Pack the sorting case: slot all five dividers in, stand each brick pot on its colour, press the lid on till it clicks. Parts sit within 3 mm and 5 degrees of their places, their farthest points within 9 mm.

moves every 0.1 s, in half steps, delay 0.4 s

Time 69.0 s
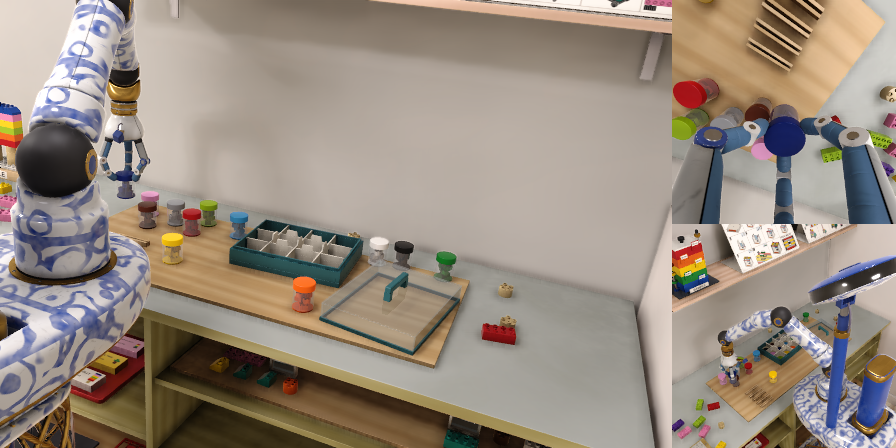C521 R388616608500600500407500536039t500473646i525514646m477513646e403514537

R606500476
R606500476
R606502476
R604502476
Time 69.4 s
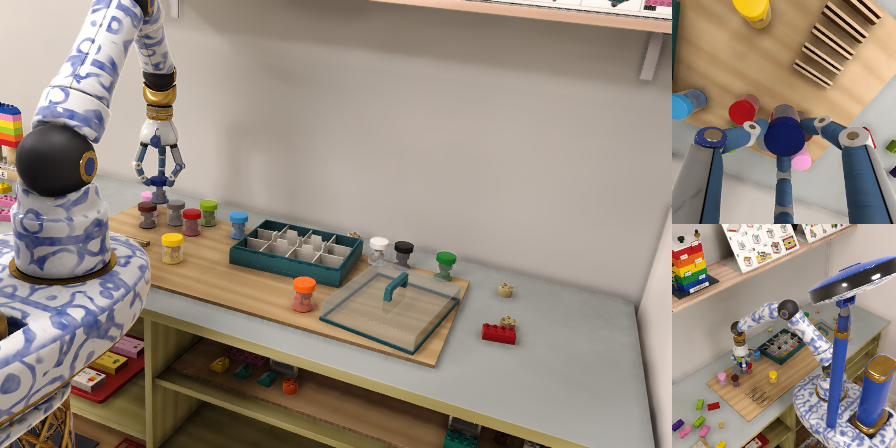C521 R410616603500600500407500536039t500473646i525514646m477513646e413511533

R604500476
R606500478
R606502478
R606502476
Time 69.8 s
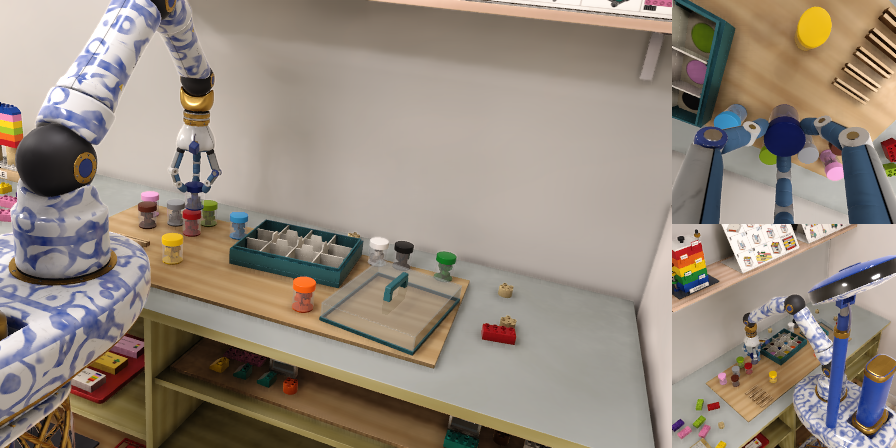C521 R433617598500600500407500536039t500473646i525514646m477513646e423510530

R606500476
R604500476
R598502478
R590502479
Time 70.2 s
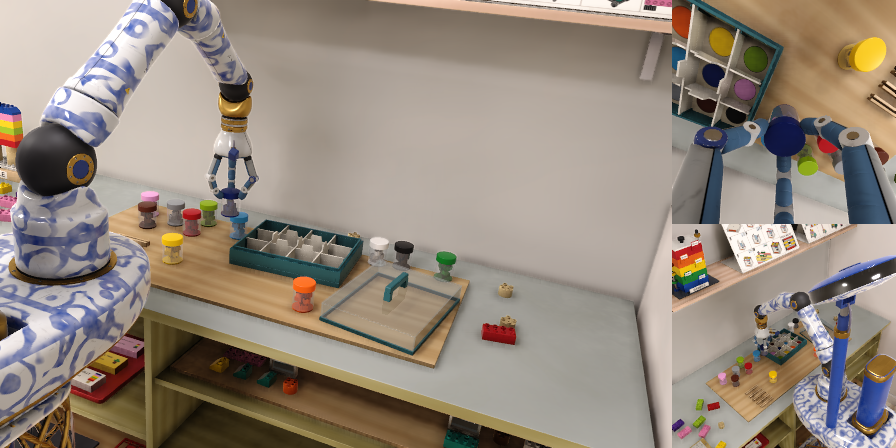C521 R455617593500600500407500536039t500473646i525514646m477513646e433513527

R570500483m519490491
R547500489
R523500494
R508500499502500499500
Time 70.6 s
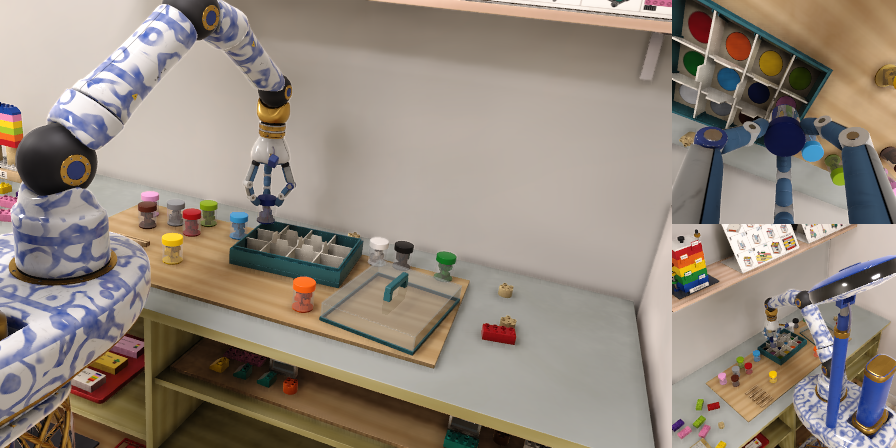C521 R476617588500600499407500536039t500473646i525514646m477513646e443517525

hold
R498498501
hold
hold
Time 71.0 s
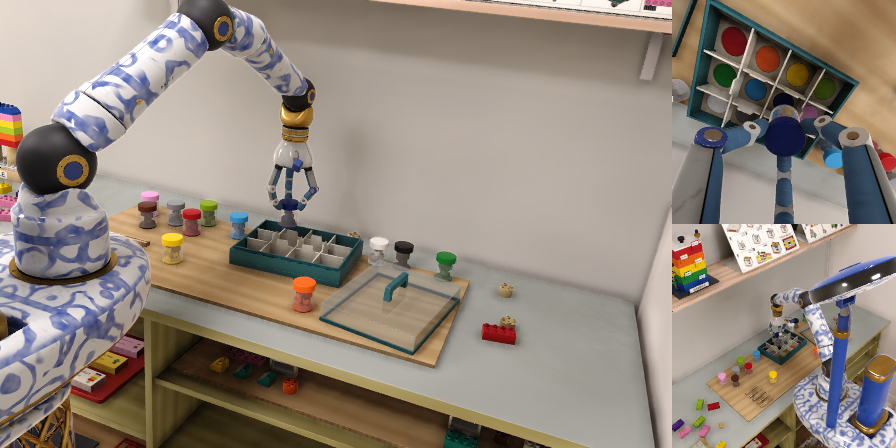C521 R485617586500600500407500536039t500473646i525514646m477514646e446519524

R500520500
R499542498
R499560498498500501500
R500566500
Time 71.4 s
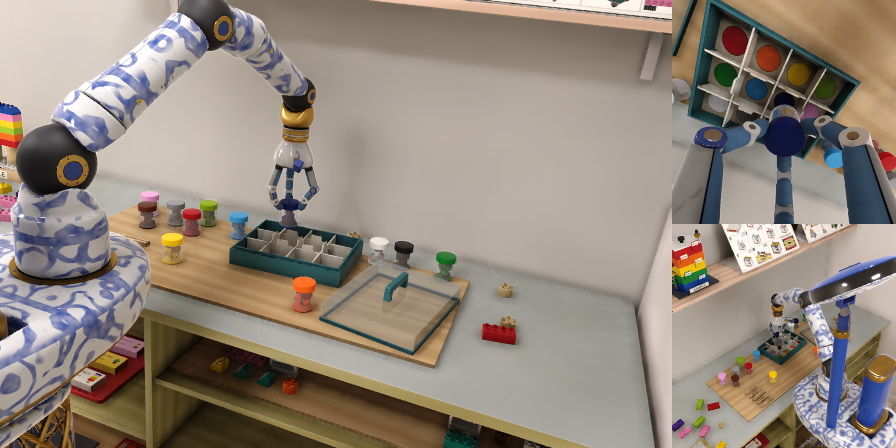C521 R485617586500600500407500536039t500473646i525514646m477514646e446519524

R500556500
R500538500t500511496i485491493m515492494
R499520498t500504499i495497498m505497498
R500508500t500499500i501500500m499500500
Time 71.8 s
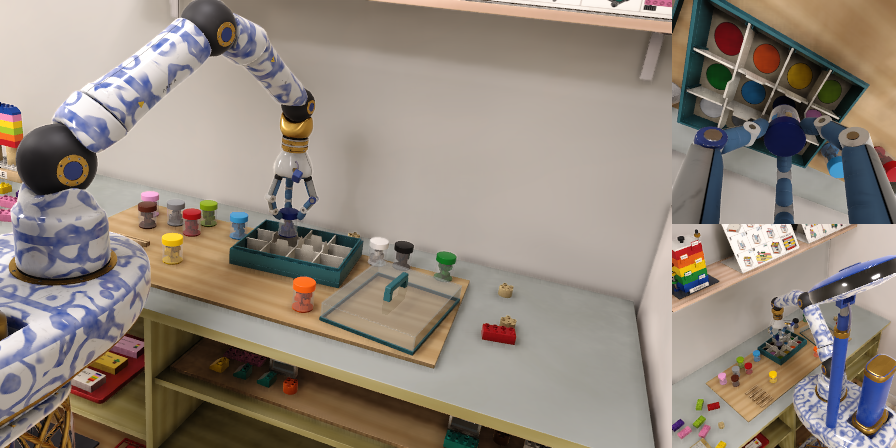C521 R485627586500600499407500536039t500473646i525514646m477514646e448524527

Rt500499500i501501500m499501500
Rt500498500i501501500m499501500
Rt500498500i501501500m498501500
Rt500496500i503502500m497502500
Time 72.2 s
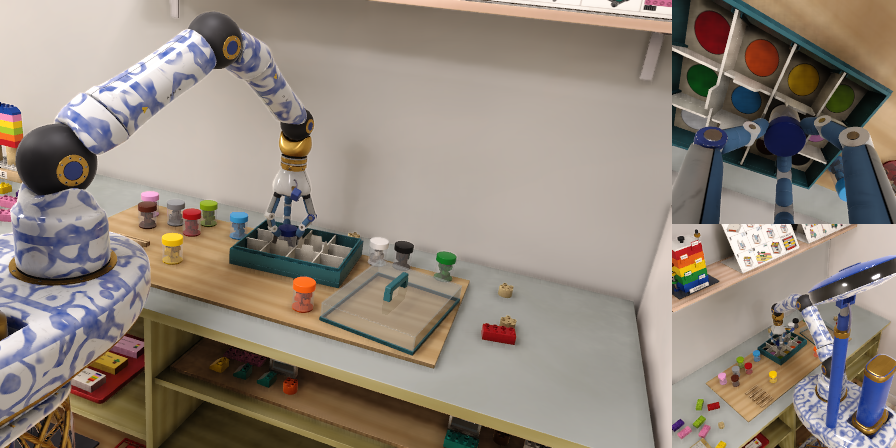C521 R485634586500600499407500536041t500472646i526515646m476514646e449527528

hold
Ri502501500m497502500
R500496500t500498500
R500480500m498501500
R497464503500502500500t500496500i503501500m496502500e483482499
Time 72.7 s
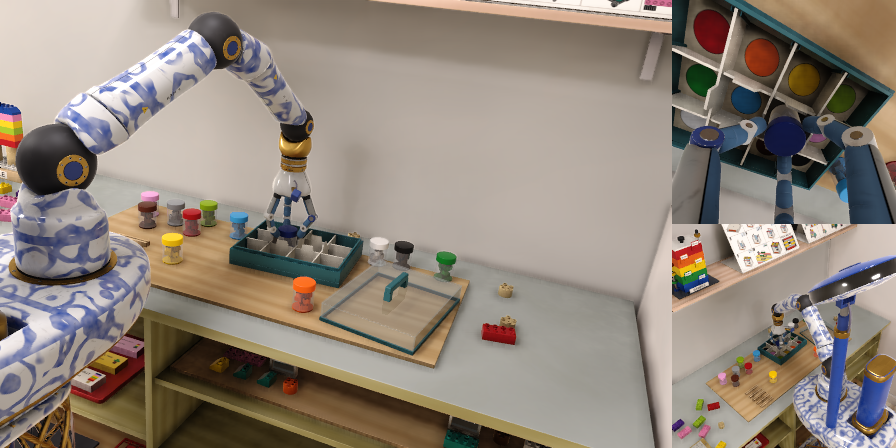C521 R485634586500600499407500536049t500468646i529517646m473516646e449527528

R482454514500504500500e473478502
R461458530500508500500e469482508
R438474548500514500500i501501500e465492520
R421490560500520500500
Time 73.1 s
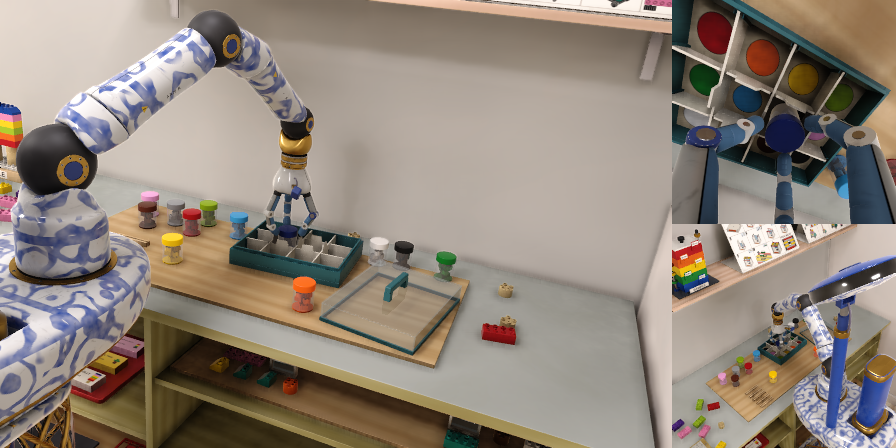C521 R485630586500600499407500537053t500465646i530517646m471517646e448525528

R413500567500522500500
R413504567500520500500
R420510562500518500500
R430518555500516500500
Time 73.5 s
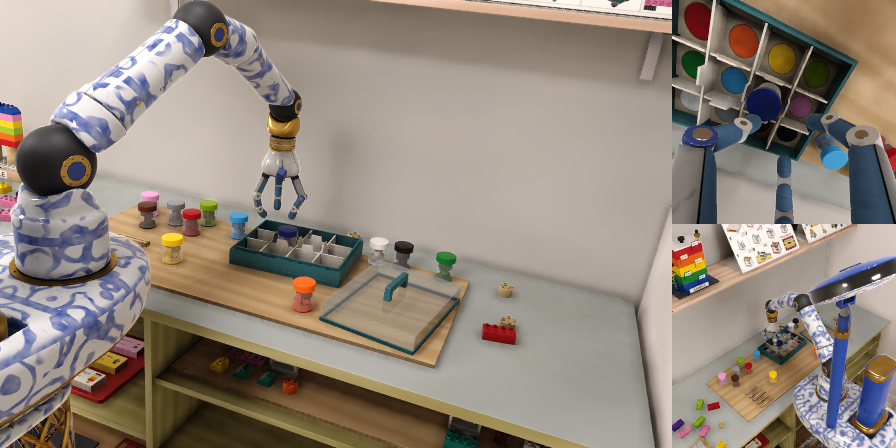C521 R473624595500600500411500545058t500463646i532518646m468519646e440523532

R453528537500512500500
R478530518
R493520504503502501500
hold
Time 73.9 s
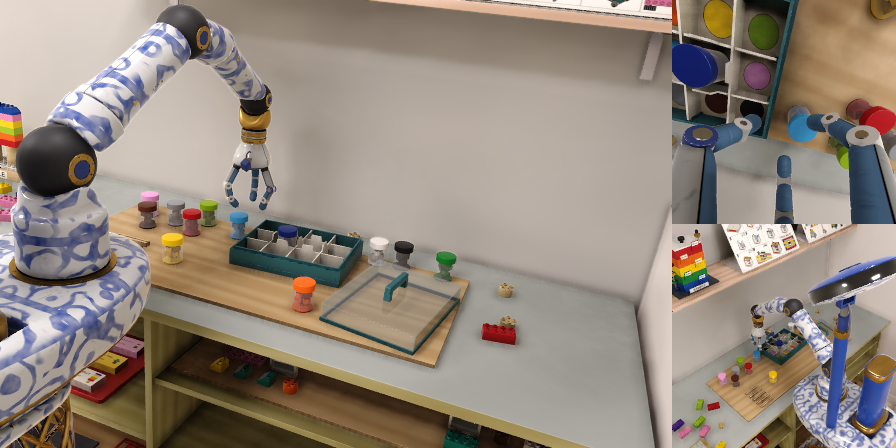C521 R456626608500600499418501557059t500463646i532519646m468519646e432527540

hold
hold
R500512500
R500524500
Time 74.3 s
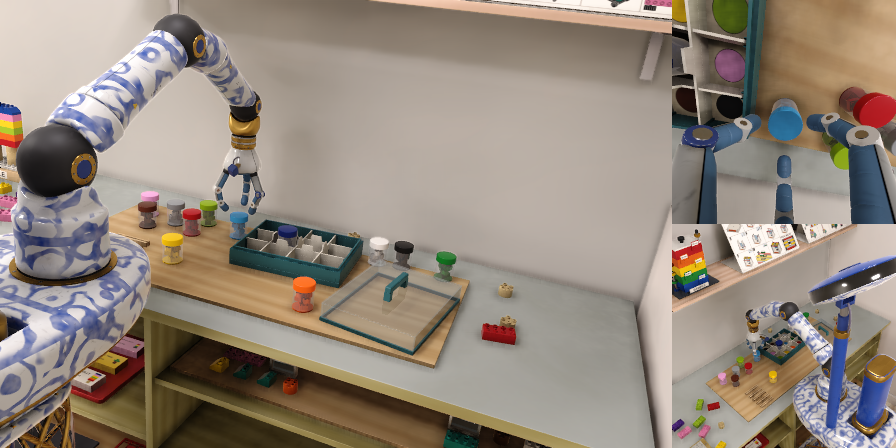C521 R453631610500600500420500560059t500463646i532519646m468519646e430530542

R499528498
R499524498
R497518499
R498510501
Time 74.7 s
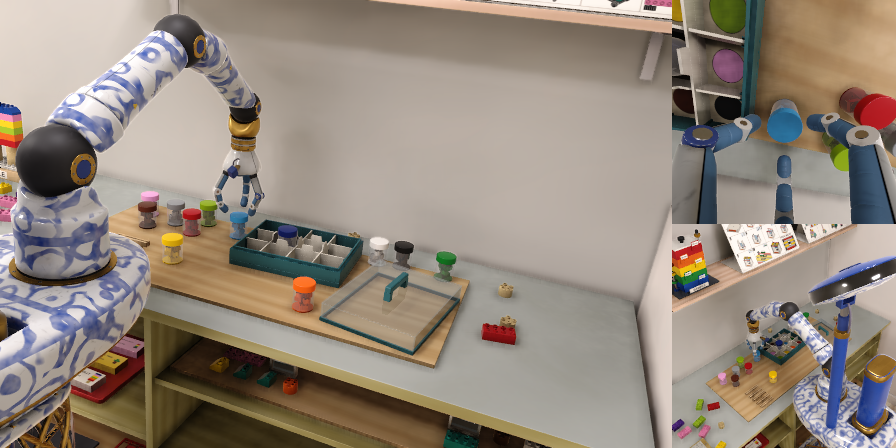C521 R453633610500600500420500559059t500463646i532519646m468519646e431531543

R500504500
hold
Rt500505500i496498500m504497500
Rt500510500i491495500m509495500
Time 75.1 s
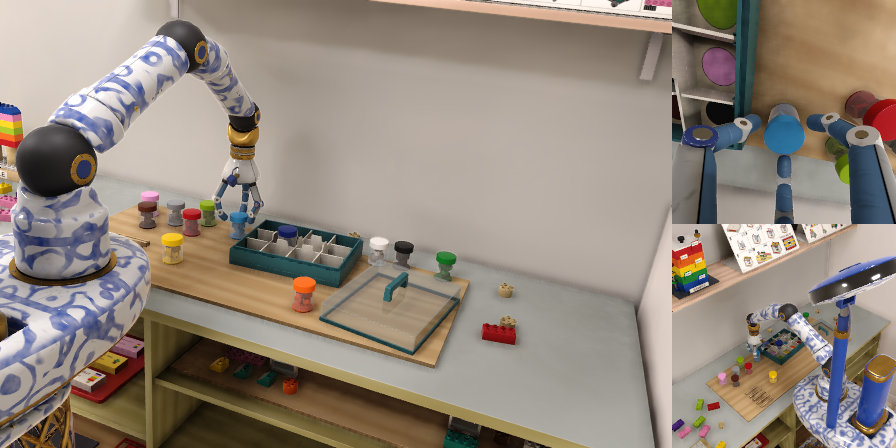C521 R453637610500600500420500559059t500463646i532519646m468519646e431533544

Rt500505499i494496499m506496499
Rt500500501i500500501m500500501
Rt500503500i498499500m502499500
Rt500505499i493496498m506496498
Rt500515495i481489492m518489492
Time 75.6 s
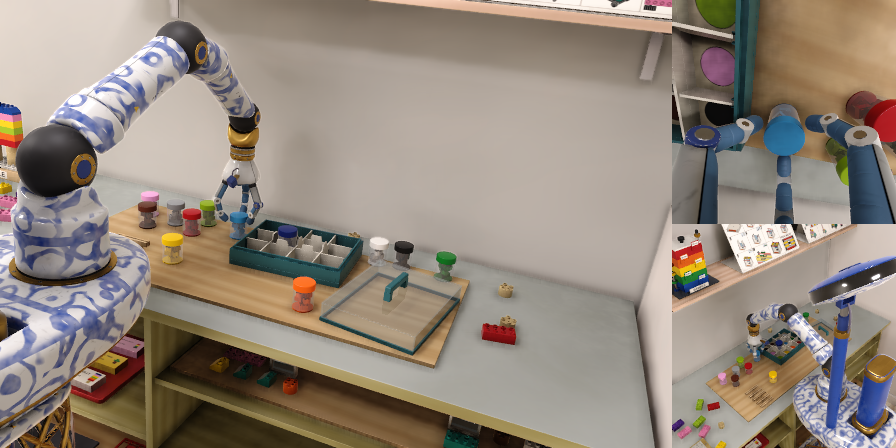C521 R453637610500600500420500559047t500469646i528516646m473516646e431533544

Rt500521491i473484486m527484486
R500490500t500521491i473485486
R500474500i474485486m526486487
R502450499i475486487m525487488
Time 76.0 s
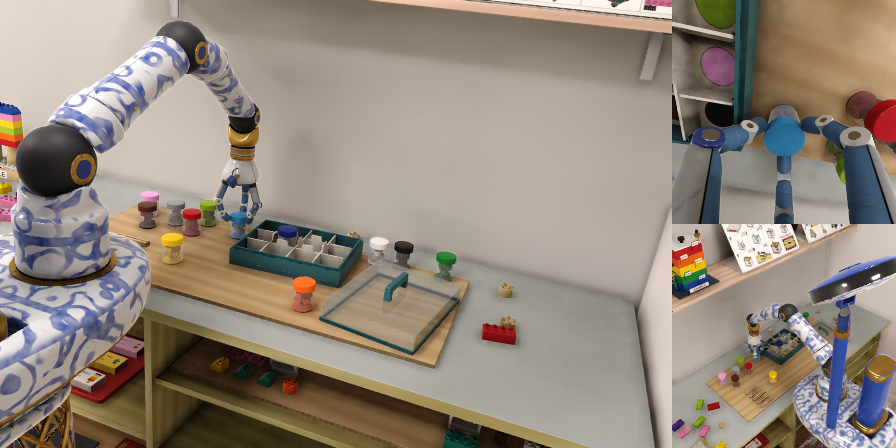C521 R453637610500600500420500559042t500471646i525514646m475514646e431533544

R502426499t500519492i476486488m524488488
R516416491i477487488
R540422474500498500500t500518492m523488488
R565446460500496500500t500518493i477487489m522488489
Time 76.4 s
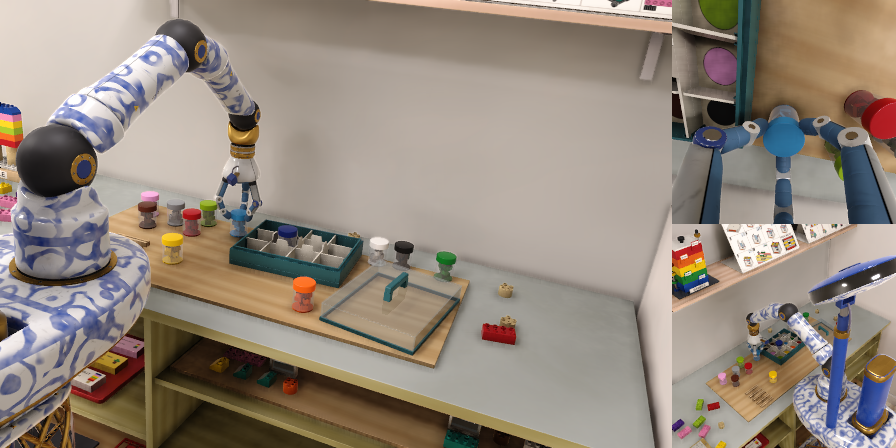C521 R453634610500600500420500559039t500472646i524513646m476513645e431530542

R580476450498494501500i478487489
R587494446t500517493
R591502445500496500500
R591502443500496500500
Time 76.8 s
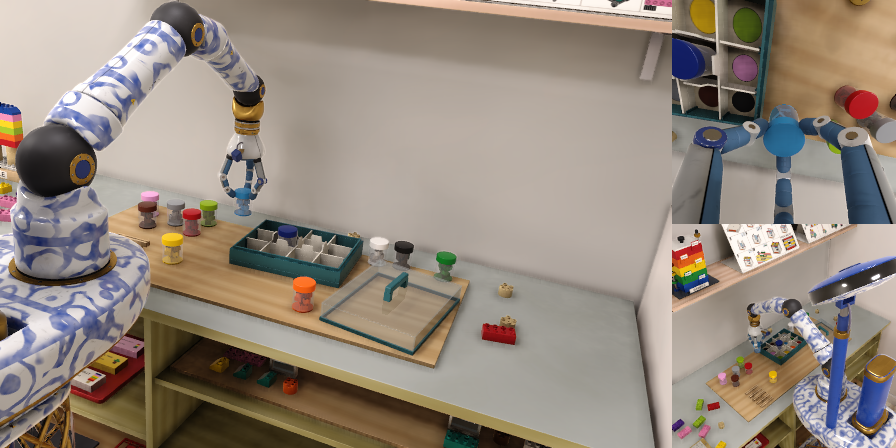C521 R458618607500600501419500559039t500472646i524513646m476513645e433522536

R591502443499494498500
R587502446i478488489m521489490
R580502450500496500500
R566502457500496500500
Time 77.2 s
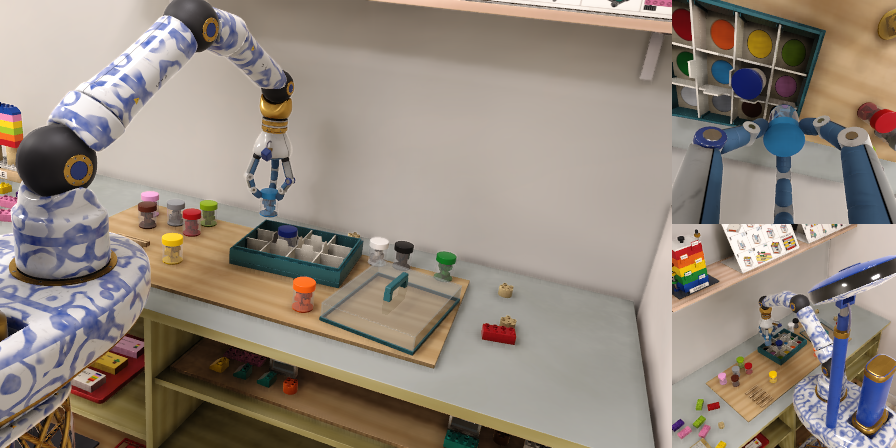C521 R477616595500600500417499556039t500472646i524513646m476513645e442521530

R549502469
R530500482
hold
hold
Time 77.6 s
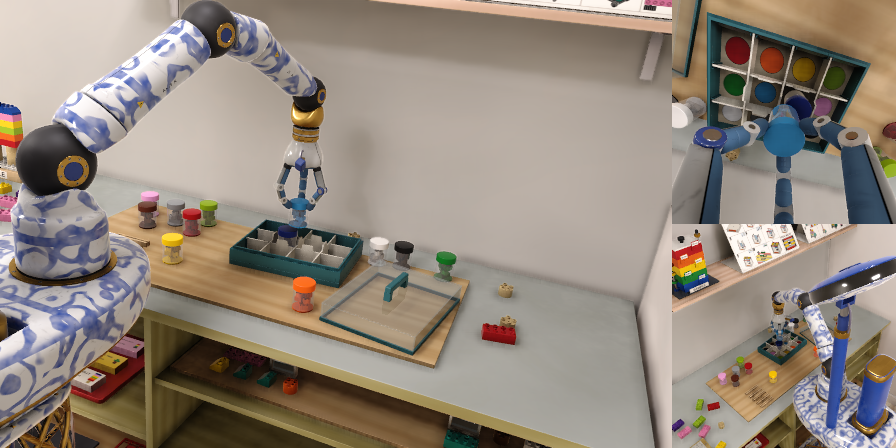C521 R494617584499600500415500553039t500472646i524514646m476513645e450523524

hold
hold
R500518500
R500540500
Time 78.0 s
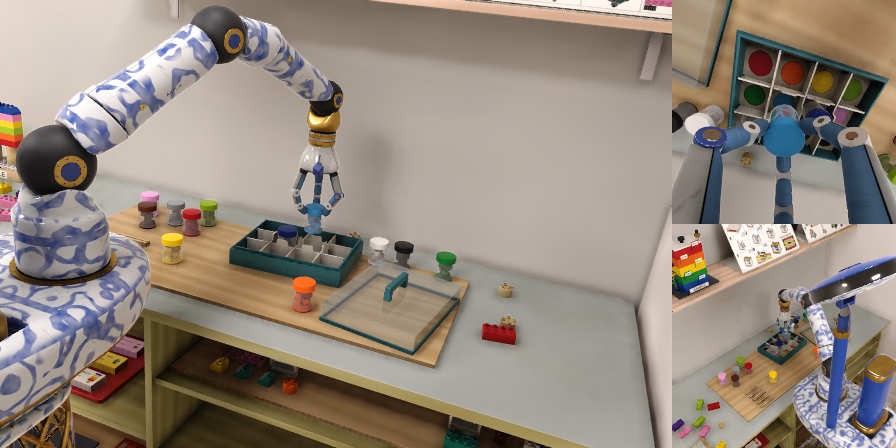C521 R500617581500600500415500552039t500472646i524514646m476513645e452524523

R500562500
R499568498
R500556500
R500538500t500513495i484490493m517492493
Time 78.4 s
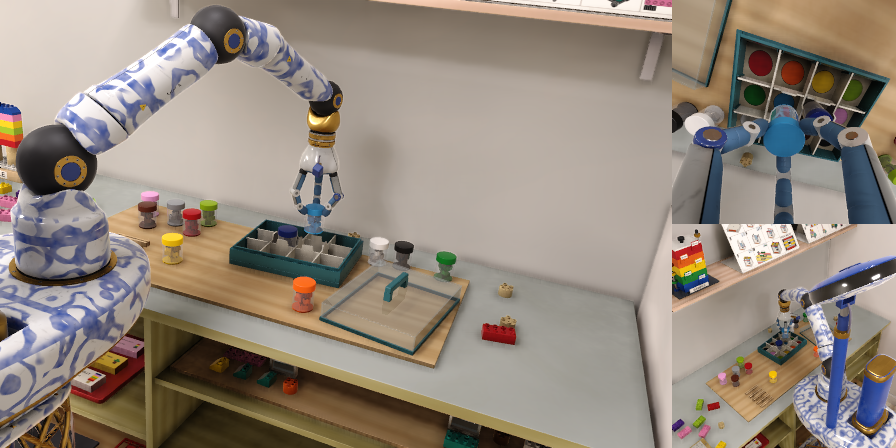C521 R500620581500600500415500552039t500472646i524514646m476513645e452525524

R500520500t500504499i494496498m506497498
R500510500t500499500i501500500m499500500
Rt500499500i501501500m499500500
Rt500498500i501501500m498501500
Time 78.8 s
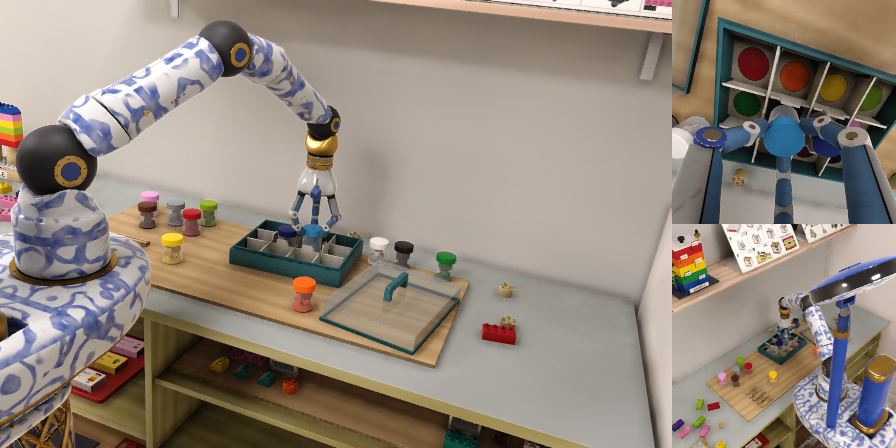C521 R500632581500600500415500552039t500472646i524514646m476513645e455531526

Rt500498500i501501500m498501500
Rt500497500i502502500m497502500
Rt500497500m498501500
Rt500497500
R500494500t500499500
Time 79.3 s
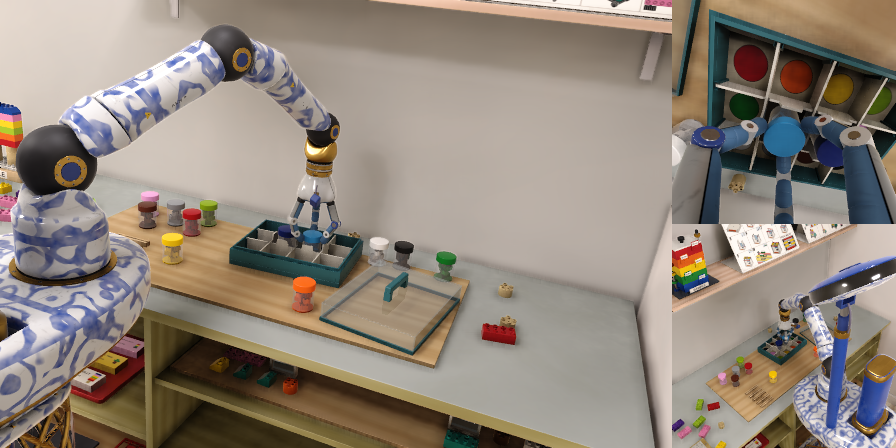C521 R500634581500600500415500552045t500469646i527515646m474515646e455531527

R500480500m498501500
R496464501t500498500i503502500m496502500
R477456506t500497500i504502500m496503500
R454458515498504501500t500497500
R425474523498508501500t500498501m498502501
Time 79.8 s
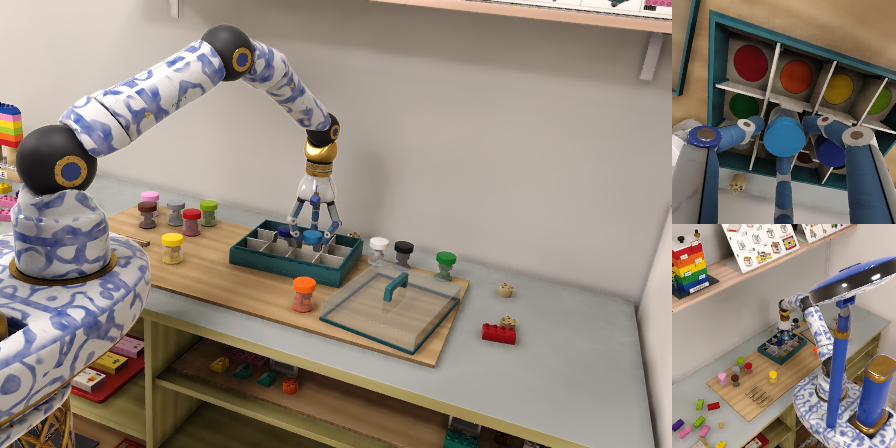C521 R500633581500600500415500552049t500467646i528516646m472515646e454530526

R406492529500510500500
R397498532500510500500e444472521
R396498535500510500500t500499500e443478525
R394500535501510502500
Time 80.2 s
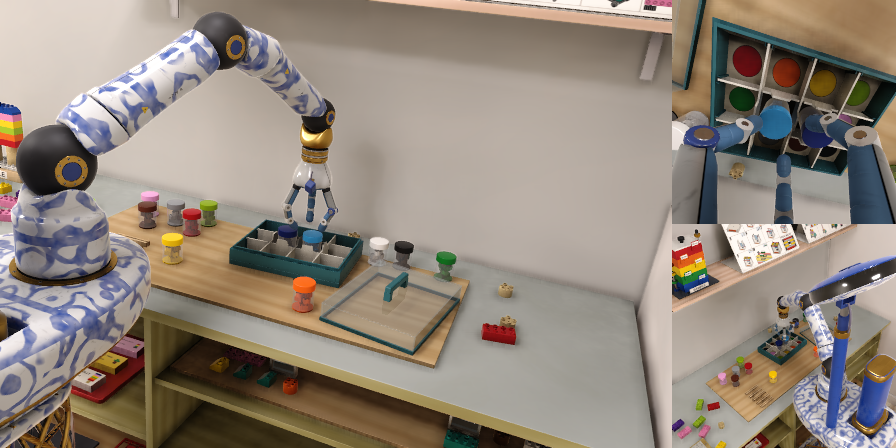C521 R493625583500600500416500554057t500464646i532518646m469518646e449524526

R395500533501510502500
R395498533498508501500
R394498535498508501500
R394500535500510500500
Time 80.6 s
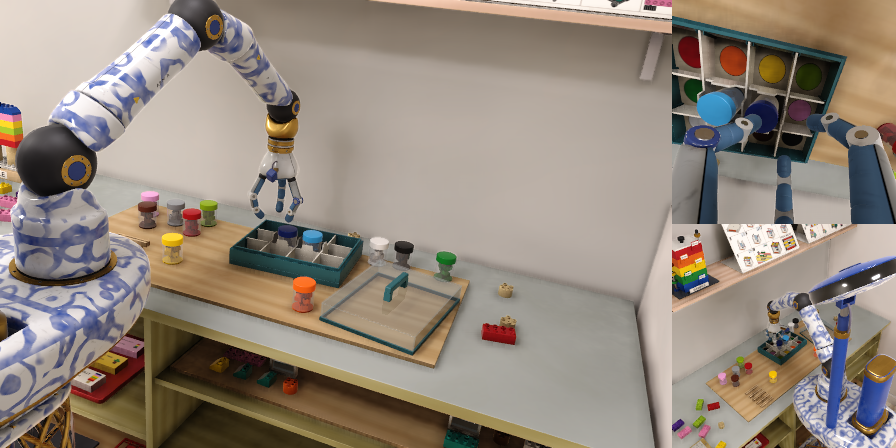C521 R472625590501600500420500560059t500463647i532518646m468519647e437518530

R396500535500510500500
R396500535501510502500
R396500535501510502500
R396500535500510500500
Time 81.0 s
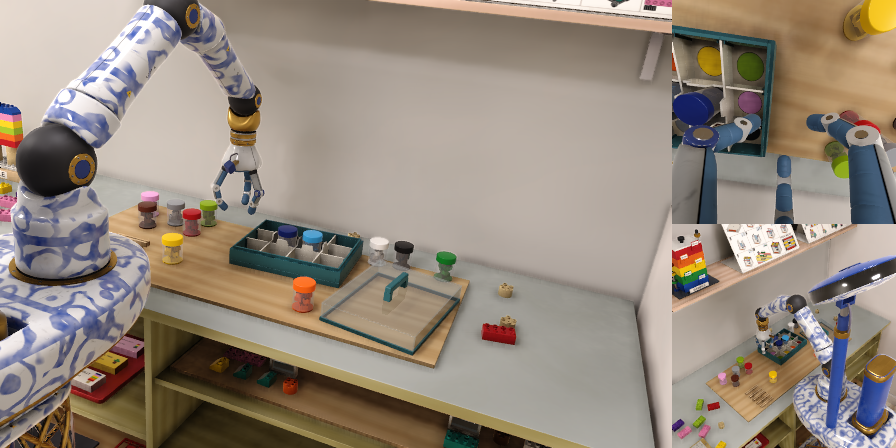C521 R449625597500600499424501565059t500462647i532518646m468519647e426516534

R396500535500510500500
R395500533500510500500
R399500533500510500500
R405508531501510502500
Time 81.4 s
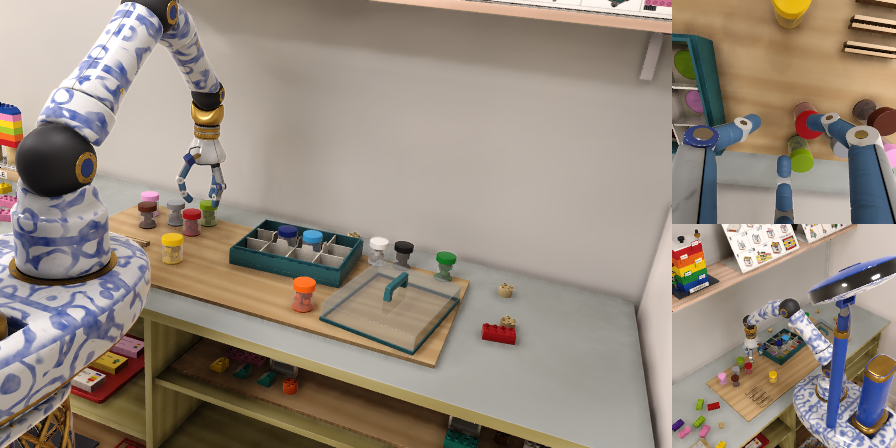C521 R427625605500600500430500571059t500462647i532518646m468519647e415517539

R416520528501508502500
R447528518
R473530509502502499500
R492520503
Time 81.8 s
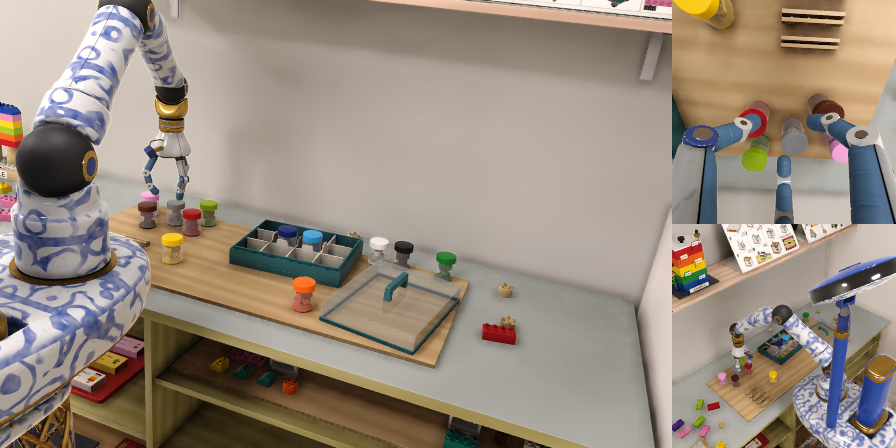C521 R405625612500600499435501576059t500462647i532518646m468519647e404521543

hold
hold
hold
hold
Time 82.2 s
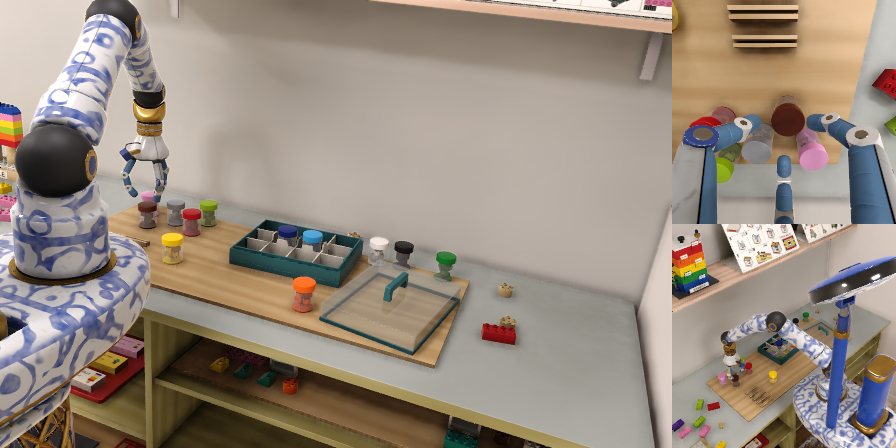C521 R395630615500600500438500578059t500462647i532518646m468519647e400525546

R497516497
R494534494
R494542496
R497538499t500503500i498499500m503498500
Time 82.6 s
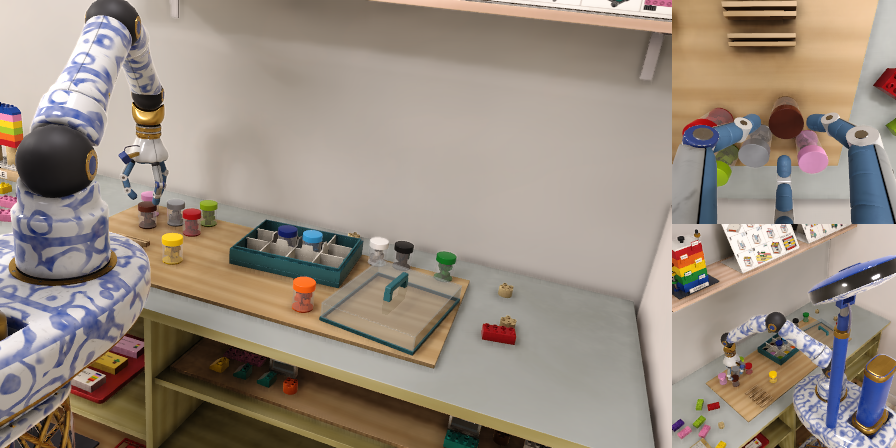C521 R395631615500600500438500578059t500462647i532518646m468519647e400525546

R500526500t500505500i496498500m504497500
R500514500t500505500m504497500
Rt500502499m503498499
Rt500509497i489494497m512493496
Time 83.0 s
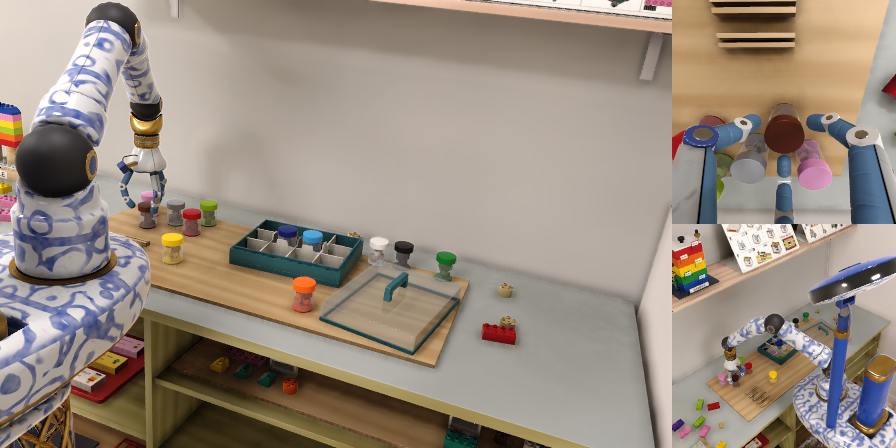C521 R394639614500600500438500578058t500463647i532518646m468519647e399529548

Rt500504500i497498500m503498500
Ri497498501m503499501
Rt500501500i497498499m503499499
Rt500510496i485491494m515492494
